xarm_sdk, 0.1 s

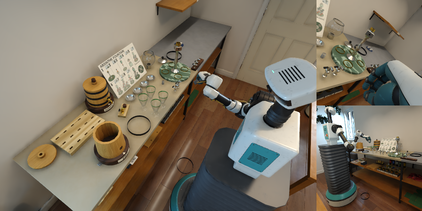R 386 -431 1047, 21 -27 -94, 57 -75 34, 0, tips 14 46 123, 24 59 125, 5 52 128, -10 42 60, -21 40 54. Base. Camera 175 558 1857, 32 -60 -74, -87 -49 3
arm.set_servo_cartesian([386.1, -431.2, 1047.2, 160.0, -0.4, 37.4])
arm.set_gripper_position(0)
arm.move_thumb(14.1, 45.8, 122.8)
arm.move_index(23.6, 59.4, 124.6)
arm.move_middle(5.4, 52.3, 128.1)
arm.move_ring(-10.2, 41.5, 59.9)
arm.move_little(-21.2, 40.4, 54.4)
base.move(0.0, 0.0, 0.0)

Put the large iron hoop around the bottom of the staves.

arm.set_servo_cartesian([385.3, -431.4, 1047.5, 160.0, -0.4, 37.3])
arm.move_thumb(13.7, 45.2, 123.3)
arm.move_index(23.6, 59.3, 124.6)
arm.move_middle(5.5, 49.5, 126.7)
arm.move_ring(-10.3, 41.4, 59.3)
arm.move_little(-20.7, 40.5, 54.5)
base.move(-0.6, 1.6, -1.6)
